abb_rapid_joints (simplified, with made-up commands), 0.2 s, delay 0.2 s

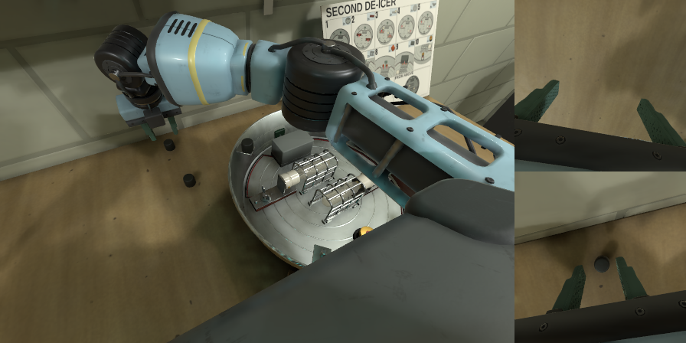R joints 120 1 -91 55 -101 81 -125, 664 3 57, 26 0 -96, 0 -100 -1, 44. L joints 42 100 3 128 108 -96 38, 342 412 149, 0 -1 -100, 0 -100 1, 110. Torso joints 378. Base. Head -26 52. Camera 192 -33 414, 56 -27 -78, -43 -90 0
T_ROB_R: MoveAbsJ [120.4,1.0,-90.8,54.7,-100.8,80.9,-125.1], v10, fine, tool0;
T_ROB_R: g_MoveTo 43.8;
T_ROB_L: MoveAbsJ [41.9,100.3,3.0,128.0,108.4,-95.8,38.1], v10, fine, tool0;
T_ROB_L: g_MoveTo 110.0;
Set_torso [378.3];
Set_base [0.0,0.0,0.0];
Set_head [-25.7,51.7];

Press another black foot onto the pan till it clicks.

T_ROB_R: MoveAbsJ [117.4,0.9,-92.2,54.3,-102.4,78.0,-124.6], v80, fine, tool0;
T_ROB_L: MoveAbsJ [42.1,100.3,2.8,128.0,108.3,-95.8,38.1], v10, fine, tool0;
Set_base [-0.2,-0.1,0.0];
Set_head [-25.6,51.7];
